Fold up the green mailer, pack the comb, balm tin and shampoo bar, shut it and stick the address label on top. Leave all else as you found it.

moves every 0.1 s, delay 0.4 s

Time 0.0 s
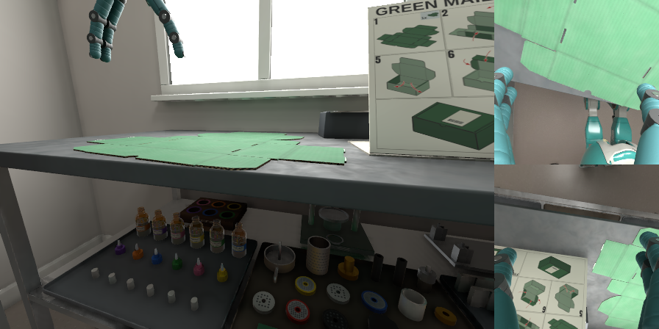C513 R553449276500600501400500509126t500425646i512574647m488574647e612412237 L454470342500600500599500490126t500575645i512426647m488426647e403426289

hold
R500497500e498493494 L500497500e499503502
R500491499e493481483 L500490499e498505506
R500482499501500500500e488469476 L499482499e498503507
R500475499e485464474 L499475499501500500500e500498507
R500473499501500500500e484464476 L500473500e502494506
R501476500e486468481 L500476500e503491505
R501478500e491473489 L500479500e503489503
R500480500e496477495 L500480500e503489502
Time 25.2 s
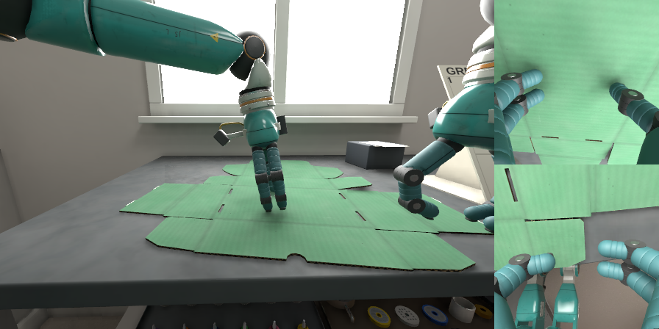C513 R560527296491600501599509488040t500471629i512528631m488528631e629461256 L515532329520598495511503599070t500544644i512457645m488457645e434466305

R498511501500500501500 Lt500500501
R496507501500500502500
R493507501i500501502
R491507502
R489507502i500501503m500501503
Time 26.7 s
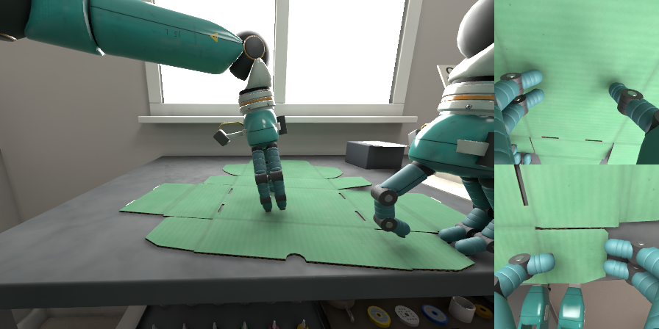C513 R554533297480598502597520490047t500471629i512535634m488535634e629466257 L515532329520598496511502599070t500544644i512457645m488457645e434466305

Ri500488495m500487495
Ri500500499m500500499 Li500508503
Ri500504501m500505501
Ri500505501 Li500507503
R501501500
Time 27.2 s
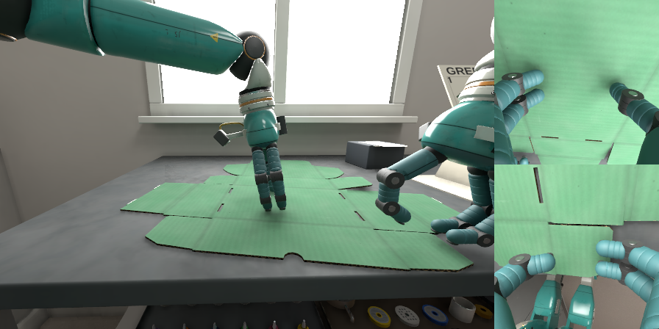C513 R552531297471596503595529490035t500471629i512523630m488523630e631465253 L515533329520598496511502599070t500544644i512458645m488457645e434466305

Ri500502500
Li500506503
hold
Li500505502
R504502501499500497500 Lt500499500
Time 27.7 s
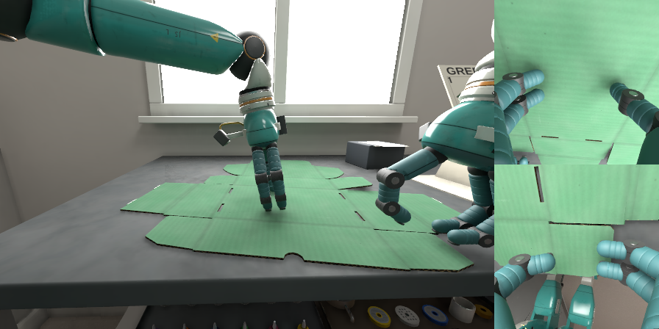C513 R553531297471596504595529490040t500471629i512528630m488527630e631465253 L515532329520598495511503599070t500545644i512458645m488457645e434466305

R511504499498500491500 Li500505502
R512510499498501488500 Li500504502
R508519500499501489500
R503519500499500493500e493505511
R501511501
Rm500502502
Ri500502503 Li500503502
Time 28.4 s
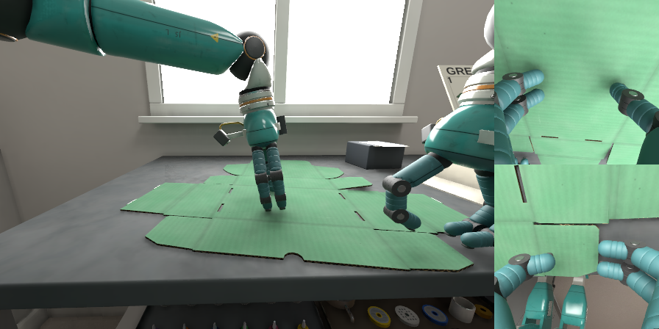C513 R557534296484599502598516489040t500471629i512528630m488527630e629466256 L515532329520598495511503599070t500544644i512458645m488457645e434466305

Rm500503503 Li500503503
R498506501i500503503m500504503
R494506501i500503504m500504504 Li500502503
R491507502i500503504m500504504
R489507502
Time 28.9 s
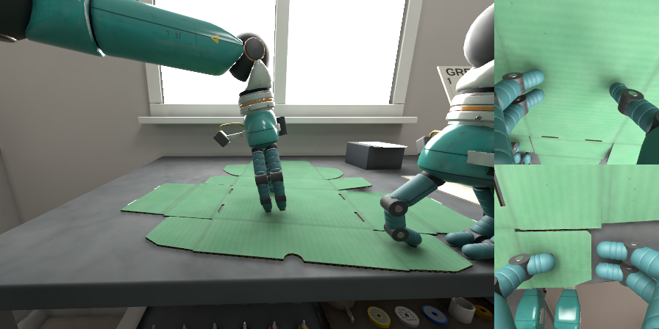C513 R557537296489599502599511489039t500471629i512526629m488526629e628466258 L515533329520598495511502599069t500544644i512458645m488457645e434466305

R491508502m500502504
R494508501 Li500501503
Ri500499503m500499503 L500513501
Ri500498503m500498503
hold
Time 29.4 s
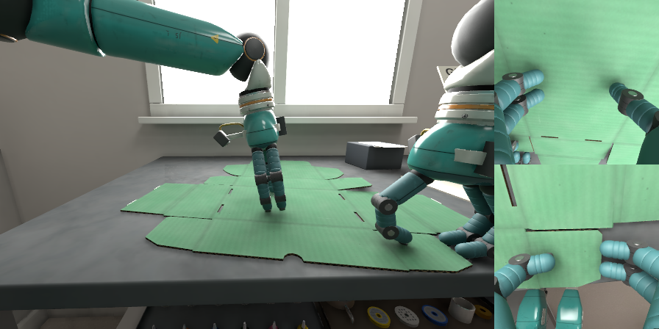C513 R554536297490599502599510488043t500471629i512531630m488531630e626467261 L515533329520598495511502599069t500544644i512458645m488457645e434467305

R496507501i500497503m500497503
R496505501500500505500i500496503m500496503 Li500500502
R497503501500500507500
R498501501500500508500i500495502m500495502 Lt500501500
R498499501501500509500i500495501m500494501 Li500500503
R499496501501500511500i500494500m500494500
R498495501501499510500i500494498m500494498 Li500500503
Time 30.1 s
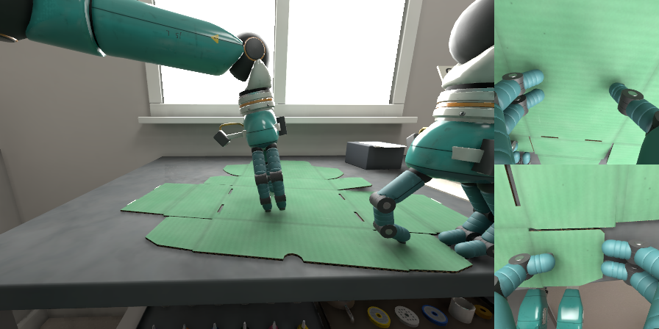C513 R554535297488599502599512488044t500471629i512531632m488532632e627466259 L515533329520598495511502599069t500544644i512458645m488457645e434466305

R498497501501500506500m500493497 Li500500503
Ri500494497 Li500500503
Ri500494497m500494497
Ri500494497m500494497
Ri500494496m500493496 Li500500503
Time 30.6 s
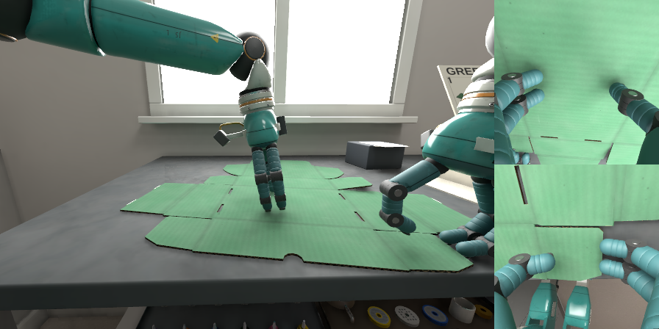C513 R555533296474597503596526489042t500471629i512530633m488530634e631465253 L514533329520598495511502599070t500544644i512457645m488457645e434466305

hold
hold
hold
hold
R495495502501499507500
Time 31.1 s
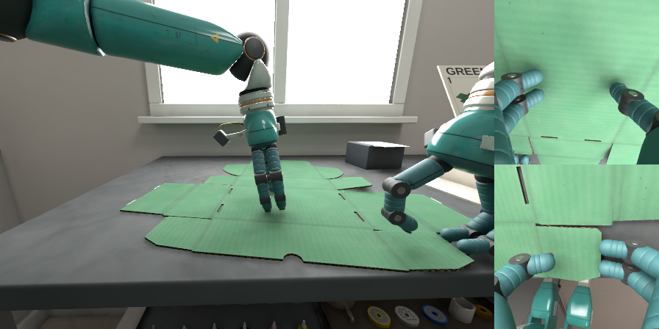C513 R555533296474596503596526488041t500471629i512528631m488529631e631465252 L514533329520598495511502599070t500544644i512457645m488457645e434466305

R495490502502499513500
R493487502502500515500m500493498
R491486503502500515500i500494498
R489487503502500514500
R487489504502500513500i500493499
